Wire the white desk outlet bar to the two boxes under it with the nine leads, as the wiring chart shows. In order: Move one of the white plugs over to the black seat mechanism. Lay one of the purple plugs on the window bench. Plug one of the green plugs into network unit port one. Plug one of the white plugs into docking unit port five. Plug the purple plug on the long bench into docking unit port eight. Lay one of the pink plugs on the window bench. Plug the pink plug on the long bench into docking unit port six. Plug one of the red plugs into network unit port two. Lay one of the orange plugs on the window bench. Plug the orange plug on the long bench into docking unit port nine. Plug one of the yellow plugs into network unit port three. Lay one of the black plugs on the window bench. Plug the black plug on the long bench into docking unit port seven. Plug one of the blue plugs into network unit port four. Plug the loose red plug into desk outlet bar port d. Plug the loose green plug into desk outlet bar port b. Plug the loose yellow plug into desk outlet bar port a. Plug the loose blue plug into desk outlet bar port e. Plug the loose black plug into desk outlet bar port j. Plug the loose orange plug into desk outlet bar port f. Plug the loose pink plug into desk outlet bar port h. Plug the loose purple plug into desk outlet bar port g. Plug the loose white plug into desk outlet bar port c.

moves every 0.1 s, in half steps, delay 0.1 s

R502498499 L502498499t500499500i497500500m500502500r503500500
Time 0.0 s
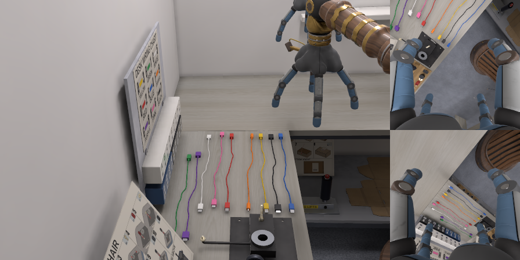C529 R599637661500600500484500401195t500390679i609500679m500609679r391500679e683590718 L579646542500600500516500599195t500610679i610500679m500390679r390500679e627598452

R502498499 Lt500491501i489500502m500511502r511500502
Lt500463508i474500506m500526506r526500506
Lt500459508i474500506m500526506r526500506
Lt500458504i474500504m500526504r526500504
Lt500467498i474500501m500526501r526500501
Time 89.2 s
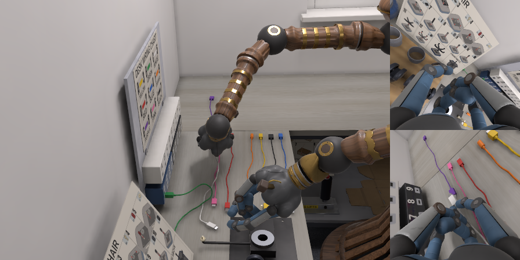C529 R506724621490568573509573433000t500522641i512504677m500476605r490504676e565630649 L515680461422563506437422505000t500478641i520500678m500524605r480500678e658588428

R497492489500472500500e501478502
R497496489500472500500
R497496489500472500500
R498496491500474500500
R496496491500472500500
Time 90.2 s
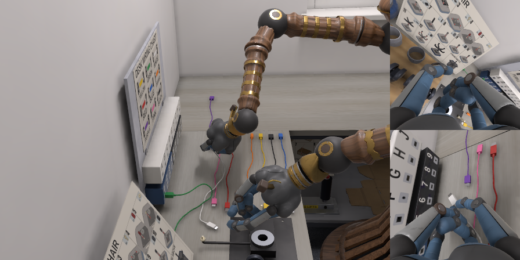C529 R501722614452567557543574449000t500523641i512503677m500476605r490504676e566618656 L515680461422563506437422505000t500478641i520500678m500524604r480500678e658588428

R496496491500472500500
R496496493500474500500
R496496491500474502500e504498528
R496496491500472502500e503508538
R496496493500472500500e504506536
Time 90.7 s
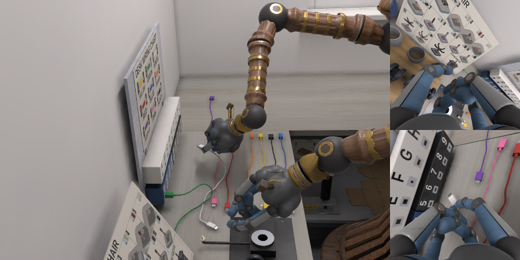C529 R499721610440567544554575460000t500522641i512503677m500476605r490504676e567616663 L514680461422563506437422505000t500478641i520500678m500525604r480500678e658588429

R496494493498472500500
R496494491498472501500
R496496493500472502500
R496496493500472500500
R494496492500472500500e508502537
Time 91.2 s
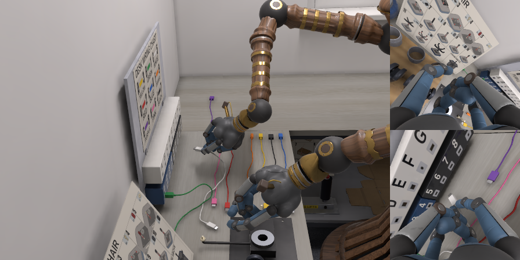C529 R497721607430566527562575476000t500523642i512503677m500476604r490504676e569613672 L515680461422563506437422505000t500478642i520500678m500524604r480500678e658588429

R493496494500472502500e507518547
R491498496500474502500e507518541
R485500494498476500500
R479506495498480500500
R475510500500486502500
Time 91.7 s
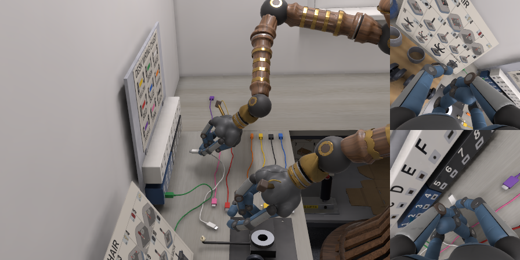C529 R493720604426567510566575492000t500523641i512503677m500476604r490504676e571615681 L514680461422563506437422505000t500478641i520500678m500524604r480500678e658588428

R470516503
R470516503
R472514504
R479512503
R487508503498498500500
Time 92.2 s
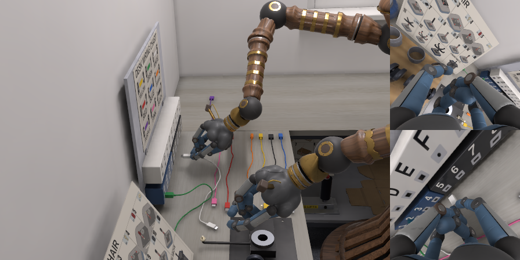C529 R485725605425566507566575494000t500522641i512503677m500476605r490504676e570620680 L514680461422563506437422505000t500478642i520500678m500525604r480500678e658588429

R491502502
hold
hold
hold
R501498502
hold
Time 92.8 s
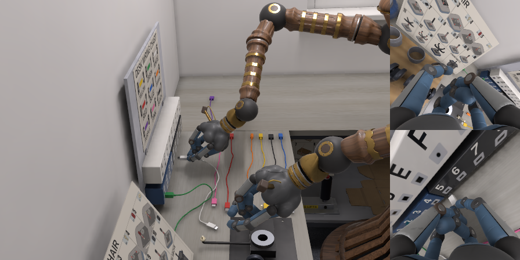C529 R483726605425566506566575494000t500523641i512503677m500476604r490504676e570621681 L514680461422563506437422505000t500478641i520500678m500524604r480500678e658588428

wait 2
R496496501502502499500
R488494499505502497500
R482494500505502497500 Lm500501509
R482494500502502499500
R485494503502502500500e496498483
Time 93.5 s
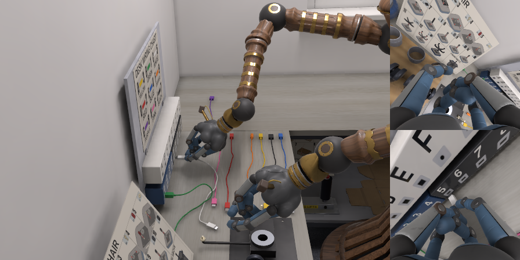C529 R479725605427568509567574496000t500522641i512503677m500476604r490504676e569620677 L514680461422563506437422505000t500478641i520500678m500524604r480500678e658588428

R491494504
hold
hold
hold
hold
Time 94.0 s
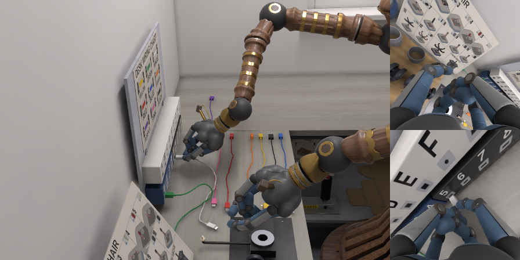C529 R478725605427568509568574496000t500523641i512506677m500476604r490507676e569619676 L515680461422563506437422505000t500478642i520500678m500525604r480500678e658588429

hold
hold
R493498502
R489496503
R485494504
R479492503
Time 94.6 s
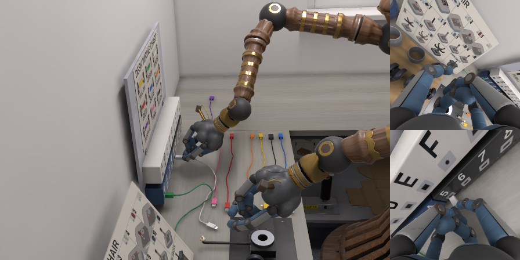C529 R477724605427568510568574496000t500523642i512508676m500476604r490508676e569619676 L515680461422563506437422505000t500478641i520500678m500524604r480500678e658588429

R474492504
R474494504i482493489
R474494504i482492489
R476496505
hold
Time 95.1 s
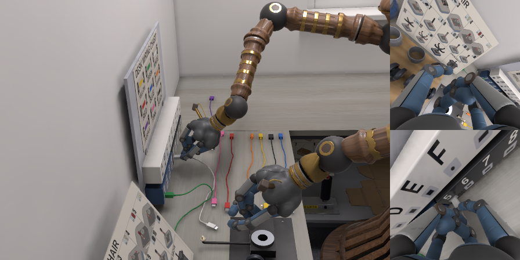C529 R475723605428568510568573496000t500523641i512514676m500476604r490513675e569619675 L515680461422563506437422505000t500478642i520500678m500525603r480500678e658589429

hold
R489502503
R497506503
R503508503
R508508502
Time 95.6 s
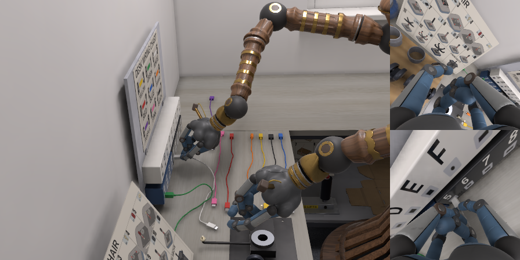C529 R476724605427568510568573496000t500523640i512511676m500476604r490510675e569620676 L514680461422563506437422505000t500478641i520500678m500525604r480500678e658589428

R506506501
hold
Ri482497489r517499489
hold
Ri503499498m500499509r495500499
Ri511500501r489500501
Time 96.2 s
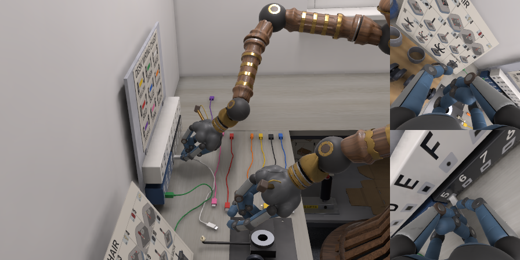C529 R477725605427567510567574496000t500523641i512506676m500476604r490505675e569620676 L514680461422563506437422505000t500478641i520500678m500524604r480500678e658588429

Ri511500500
Ri511500500r488500502
Ri502497501r497498502
Ri497496502r502496502
Ri493496501r505496502
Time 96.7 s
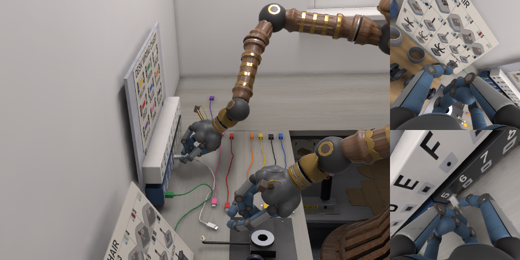C529 R476725605427567509567574496000t500523641i523504676m500476604r478504677e569620676 L514680461422563506437422505000t500478642i520500678m500525604r480500678e658588429

Ri495497501r504497501
Ri497498501m500499509
hold
hold
R512480501
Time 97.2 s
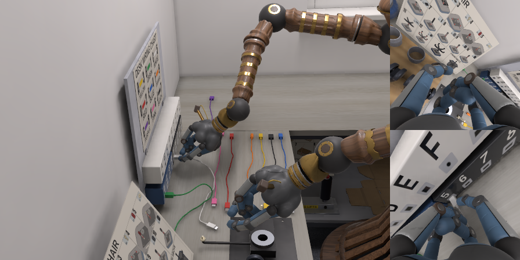C529 R476725605427567510567574496000t500523641i518501679m500476603r482501679e569620676 L514680461422563506437422505000t500478641i520500678m500524604r480500678e658588429

R527462500i499499501e507468506
R548452499500498500500e512456511
R564454501500496500500e515458522
R569462511500488498500e522480555
R562468523500480498500i500500499e529492577
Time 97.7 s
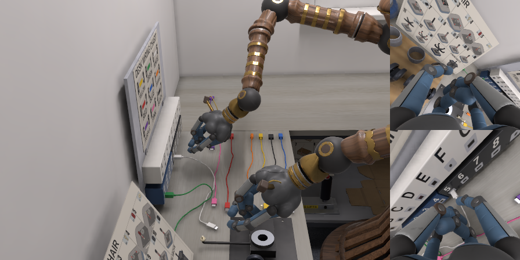C529 R489714605426567506567574499000t500523641i517500680m500476603r482500679e573611684 L515680461422563506437422505000t500478642i520500678m500525603r480500678e658588428

R545482536498472500500e535490583
R527492542498466500500
R518500545498462500500
R513502546498462500500e549506588
R511502548498462500500e551514587
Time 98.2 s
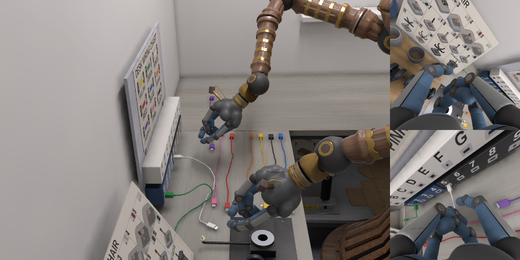C529 R497712615428568484565574519000t500523640i517500679m500476604r482500679e585608706 L514680461422563506437422505000t500478641i520500678m500525604r480500678e658589428

R509502547498460500500e549500570
R509502546498460500500e543482550
R509502546498462500500e537474534
R508502545498462500500e530466520
R507502547498462500500e521460505
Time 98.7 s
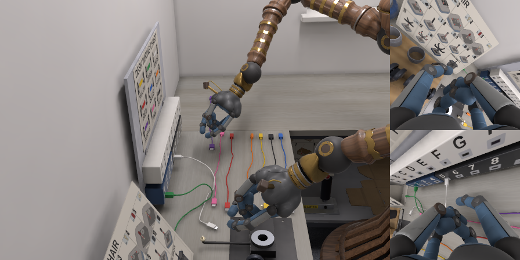C529 R499713626439568459555574540000t500523641i517500679m500476603r482500679e597603719 L515680461422563506437422505000t500478642i520500678m500525603r480500678e658589428

R507500547498462500500e514460495
R509502547500462498500e506470491
R509502546500462498500e500480490
R506498543498462500500e498494493
R506500543498462500500e496510501
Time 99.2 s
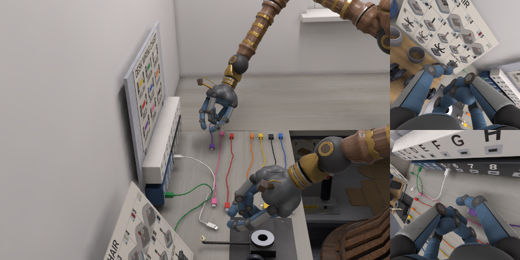C529 R502713637458568440537574557000t500523640i517500679m500476604r482500679e600596719 L514680461422563506437422505000t500477641i520500678m500525604r480500678e658589428

R508504543500464498500e495530511
R508504543500464498500e496542517
R506504543500462498500e495552519
R507508541500464498500e491562518
R505520538498466500500e486570513
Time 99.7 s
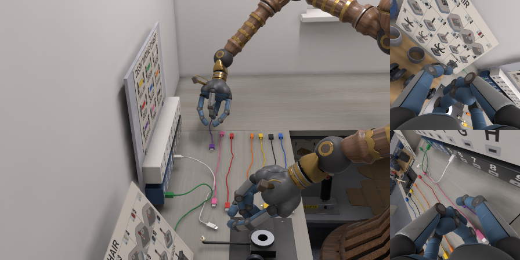C529 R504715648482569430516573567000t500523641i517500679m500476603r482500679e599607724 L515680461422563506437422505000t500478641i520500678m500525604r480500678e658588428

R505542530498472500500e485586513
R505558520500482500500e482582506
R503554511500492500500e485562501
R501534502
R502516500
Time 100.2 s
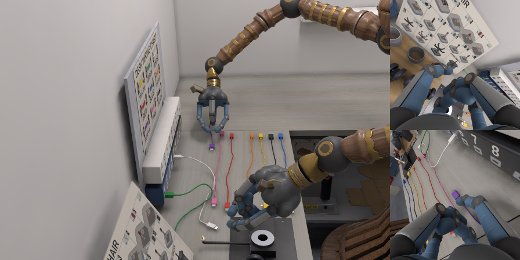C529 R505727653493568427506573568000t500523640i517500679m500476603r482500679e597623726 L514680461422563506437422505000t500477641i520500678m500525603r480500678e658588428

hold
R502498500
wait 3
Rm500499509
hold
hold
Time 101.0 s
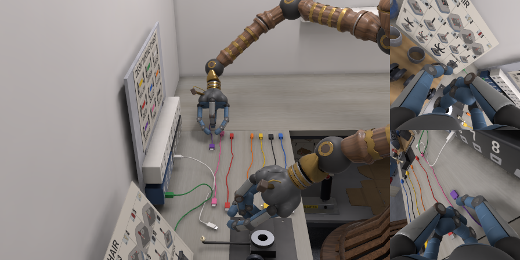C529 R505728653492568427507573568000t500523641i517500679m500475603r482500679e597624726 L514680461422563506437422505000t500477641i520500678m500525603r480500678e658589428

R499506494500496500500
R499516485500494500500
R497526479500492500500
R497530477500492500500
R498528483
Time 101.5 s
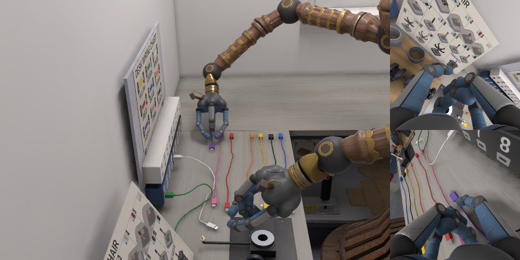C529 R504733648497568427503573568000t500523641i517500679m500476603r482500679e593629722 L514680461422563506437422505000t500478641i520500678m500525603r480500678e658589428

R500522490
R502516492
R501512494
R502514499
R502518499i501502501r500501501
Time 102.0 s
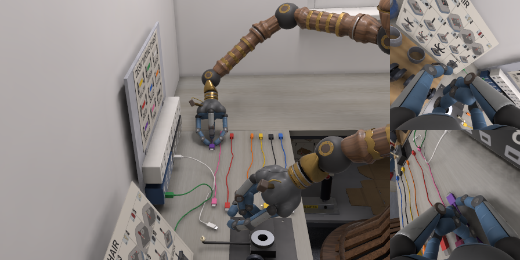C529 R504737646497568427503573568000t500523641i516497678m500475603r483497678e591633721 L515680461422563506437422505000t500477641i520500678m500525603r480500678e658589428

Ri503505502r499505502
Ri505510503r498510503
Ri507514504r496515504
Ri509518505r494518504
Ri490511497r511513496
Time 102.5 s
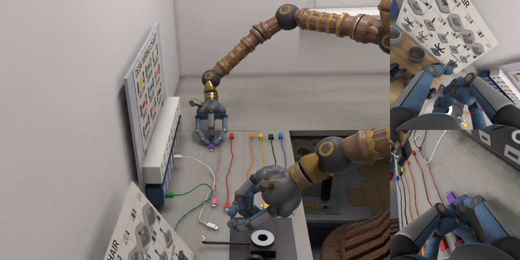C529 R504737646496568426503574568000t500523641i515499678m500476603r486498679e591633721 L515680461422563506437422505000t500477640i520500678m500525603r480500678e658589428

R504518501i478507486r522508486
hold
hold
hold
hold
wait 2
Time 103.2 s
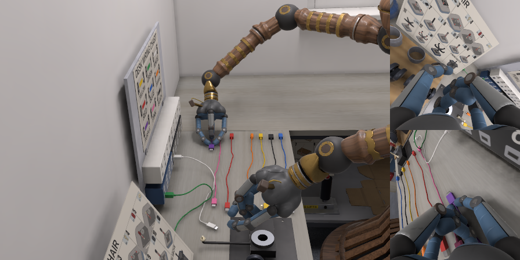C529 R504737646496568426503574568000t500523640i513498677m500476603r488497678e591634721 L515680461422563506437422505000t500477640i520500678m500525603r480500678e658589428

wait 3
R504514499
R505510497e494500492
R504504493e490496489
R505500489m500499509e490494489
R505498489i480505487r520506487
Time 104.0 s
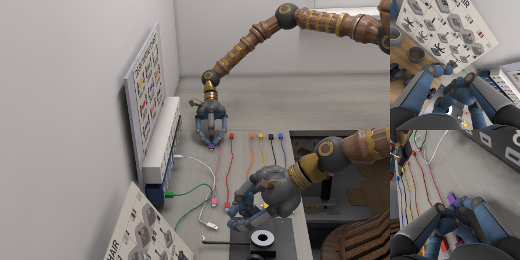C529 R504737645496568427503573568000t500523641i513502678m500476603r488502678e591632721 L514680461422563506437422505000t500477642i520500678m500525603r480500678e658589429

Ri480502486r520503487
hold
R502498500
hold
Ri480500487r519500487
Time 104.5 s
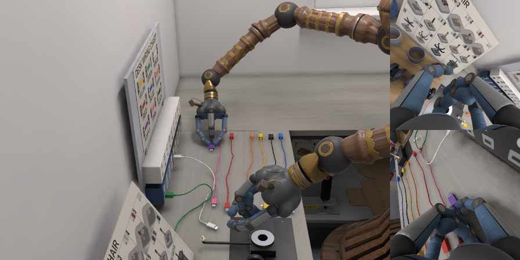C529 R504736645497568427503573568000t500523641i513504677m500476603r488504678e591631720 L514680461422563506437422505000t500477641i520500678m500525603r480500678e658588429

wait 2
R504500499
R505496497498500500500
R506486499498502500500
R507476506498506501500
R512462511498514501500
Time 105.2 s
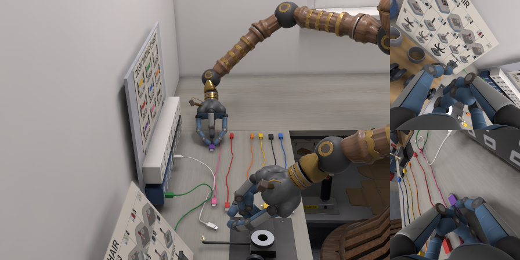C529 R505734644495568426504574567000t500523641i513504677m500476603r488504678e592629722 L514680461422563506437422505000t500477640i520500678m500525603r480500678e658588429

R517456516498520500500
R519462513498524500500
R521476505496526501500
R522484501496526501500
R522486503496526501500e533478525
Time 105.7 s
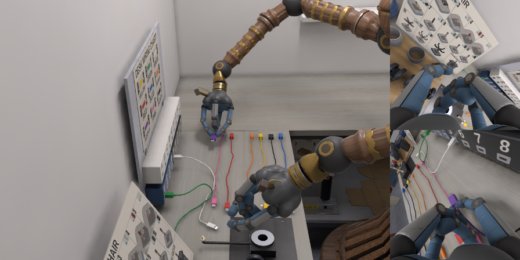C529 R508726646480566428517575564000t500523640i513504677m500476603r488504678e603619731 L515680461422563506437422505000t500477641i520500678m500525603r480500678e658589428

R522486501496528501500
R520486501496530501500
R518486500498532501500
R514488501498534501500
R506490499498536501500
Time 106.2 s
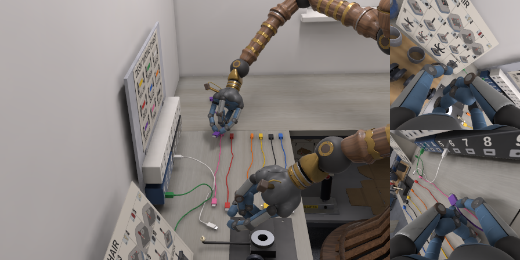C529 R512722647460564434534577554000t500523640i513504677m500476603r488504678e612613737 L515680461422563506437422505000t500477640i520500678m500525603r480500678e658588429

R500492500500536502500
R494494501500534500500
R490496500500530500500
R490498500502528500500
R490498500502528499500
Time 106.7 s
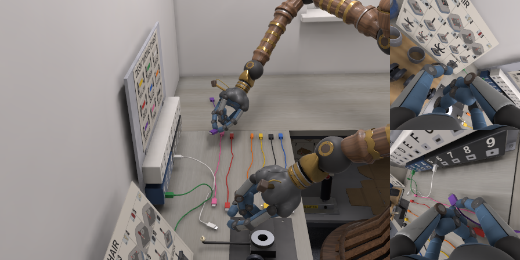C529 R510721647441563450549577541000t500523641i513504677m500476602r488504678e612610736 L514680461422563506437422505000t500477641i520500678m500525603r480500678e658588429

R488498499500528498500
R488498497500528500500
R488498499502528500500e476502482
R488498499502528499500e473500477
R488496499500530498500e471500474
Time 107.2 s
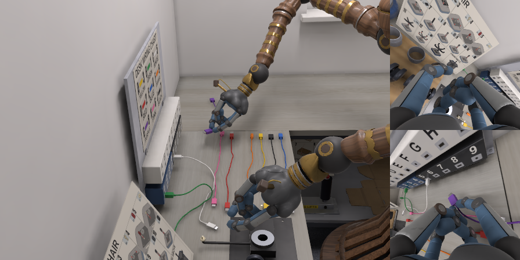C529 R506721647431565468559576527000t500523640i513504677m500476603r488504678e606609731 L514680461422563506437422505000t500477641i520500678m500525603r480500678e658588428

R488496497500530500500
R488496499502528500500
R488498499502528499500
R486498499500528498500e469520476
R486498499500528500500e475534486
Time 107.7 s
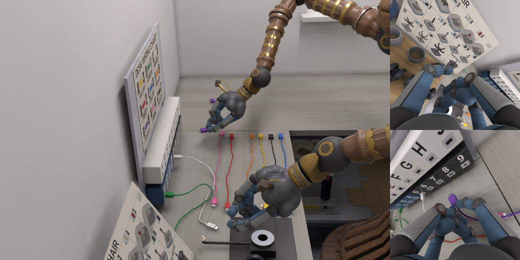C529 R502720647426566488565575511000t500523640i513504677m500476603r488504678e599611725 L514680461422563506437422505000t500477642i520500678m500525602r480500678e658588428

R484500500500528500500e470532478
R480502499500524498500e466524469
R473506500502520499500
R471512501502514500500
R468514503
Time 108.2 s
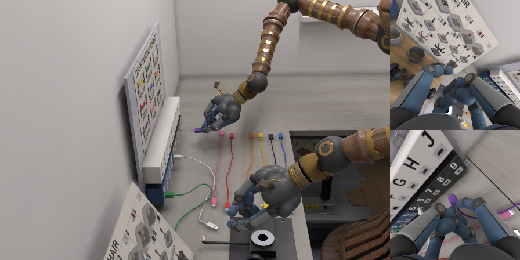C529 R495722648426567505566575496000t500523640i513504677m500476602r488504678e592617719 L514681461422563506437422505000t500477641i520500678m500525603r480500678e658589428

R468516505500502500500
R472516504
R479512503
R485508503
R491504502
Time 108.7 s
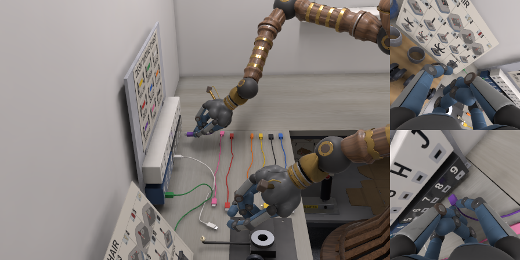C529 R487726648426567506567574495000t500524640i513504677m500476602r488504678e589621716 L514680461422563506437422505000t500477641i520500678m500525603r480500678e658588429

hold
hold
hold
hold
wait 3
R496496501498500501500
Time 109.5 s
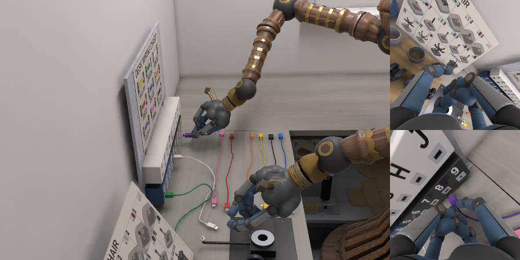C529 R487726648426567506566575495000t500524641i513504677m500475602r488504678e588621716 L514680461422563506437422505000t500477641i520500678m500525602r480500678e658588429

R489494503497498503500
R485494504497498503500
R483492504
R485494503
R492494500m500499509
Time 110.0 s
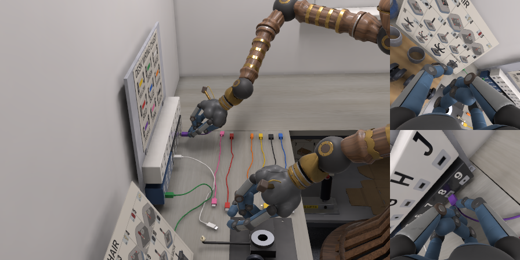C529 R483725649425566504565575494000t500524640i513505677m500476602r488506678e588622716 L515680461422563506437422505000t500477641i520500678m500525603r480500678e658588429

R495496503i480498487r519497487
hold
R497500503500500502500i480497487
hold
hold
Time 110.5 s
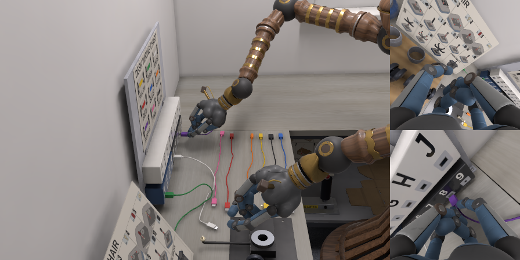C529 R482725649424565504565576495000t500523640i513506677m500476602r488506678e588622716 L515680461422563506437422505000t500477640i520500678m500525603r480500678e658589428

hold
R493496502
R489496503
R483494504
R478492505
R474490506
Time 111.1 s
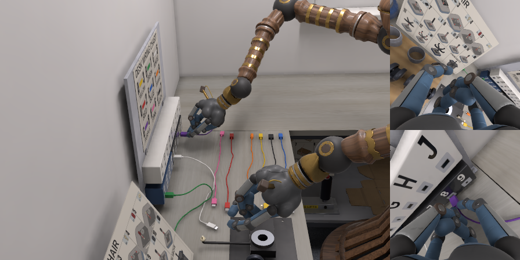C529 R481724649425566504566575494000t500523640i512509676m500476602r487509677e588622715 L515680461422563506437422505000t500477641i520500678m500525602r480500678e658589428

R470492505500500502500
R471494507
R476496506
hold
hold
